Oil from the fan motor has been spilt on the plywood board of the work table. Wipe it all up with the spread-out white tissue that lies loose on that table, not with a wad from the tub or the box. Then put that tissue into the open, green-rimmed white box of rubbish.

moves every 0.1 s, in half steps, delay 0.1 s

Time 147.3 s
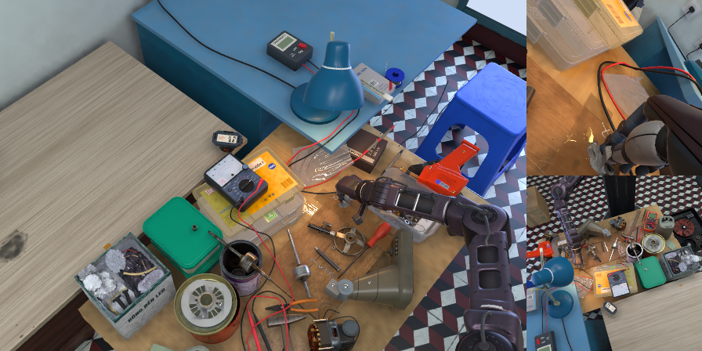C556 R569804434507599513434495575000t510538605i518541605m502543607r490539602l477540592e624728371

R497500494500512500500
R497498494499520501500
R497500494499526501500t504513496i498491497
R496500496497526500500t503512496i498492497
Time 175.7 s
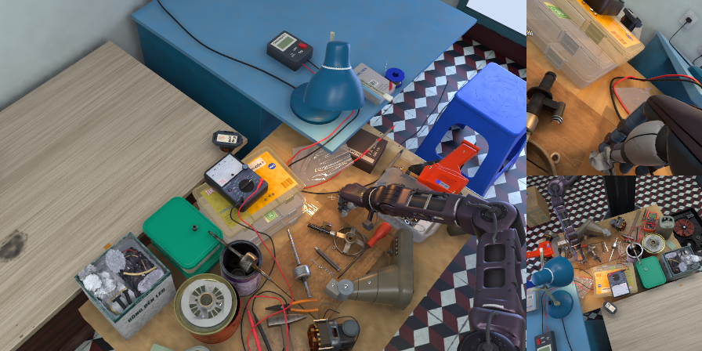C556 R568804426490599505430490571000t511539605i519542606m503542607r490539602l477540592e628724370

R500498492
R500498492
R499498493
R496498493501500499500
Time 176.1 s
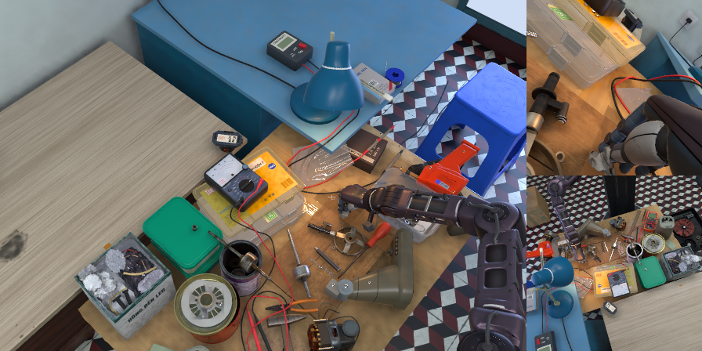C556 R568804425490599505430490571000t511539605i519542606m503542607r490539602l477540592e629724370

R489494492503500494500
R480490492504500493500
R476488493504500493500
R474490495506502491500
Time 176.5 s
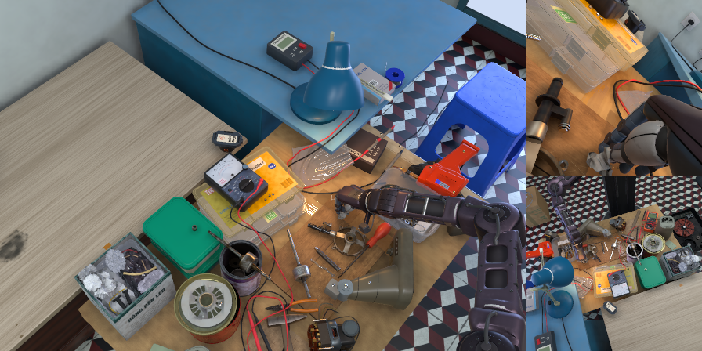C556 R565803424494600507430491571000t511539605i519542606m503543607r490539602l477540592e629724370

R474490495504502490500
R477490495504500490500
R484490496
R494496497501500499500
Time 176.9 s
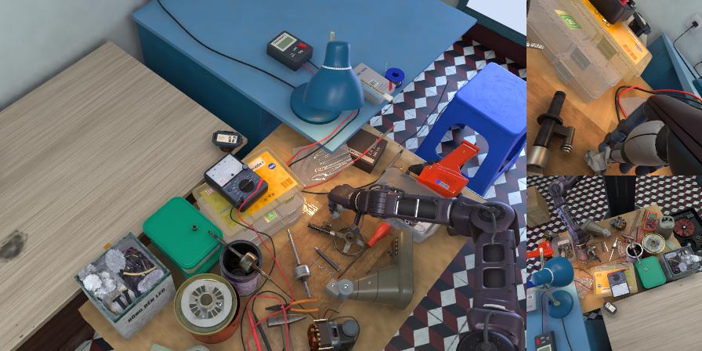C556 R561801423500600509430493571000t512539605i519542606m503543607r490539602l477540592e626725371

R499498499
hold
hold
hold
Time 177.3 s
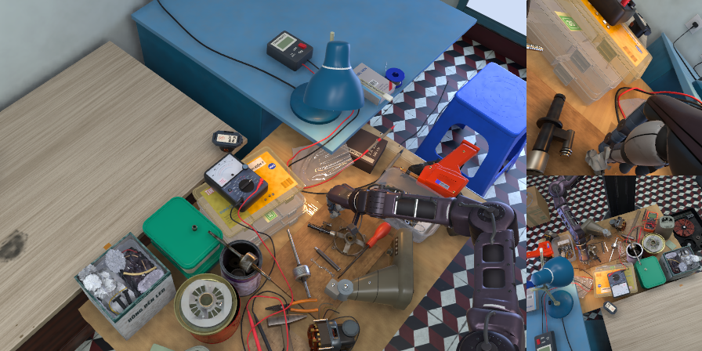C556 R561801423500600510430493571000t512539605i519542606m503543607r490539602l477540592e626725371

hold
hold
hold
hold
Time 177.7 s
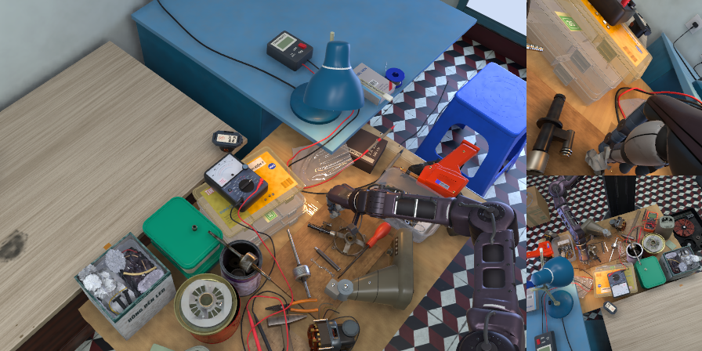C556 R561801423500600510430493571000t512539605i519542606m503543607r490539602l477540592e626725371

hold
hold
R504498501499516499500
R509496503497532497500
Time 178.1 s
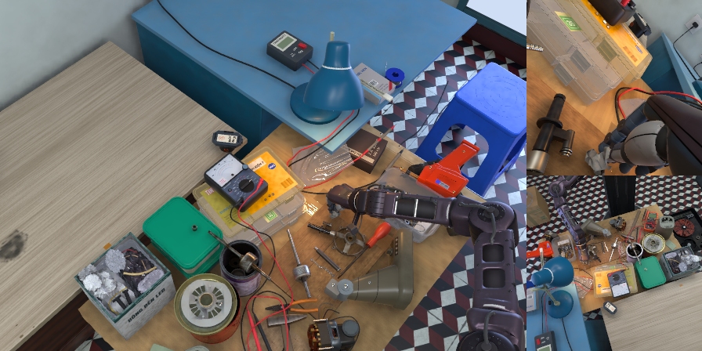C556 R561801423500600509431493572000t512539605i519542606m503543607r490539602l477540592e626725371

R510496501496540496500
R509496503496542496500
R510498504496542496500
R510498504496540496500
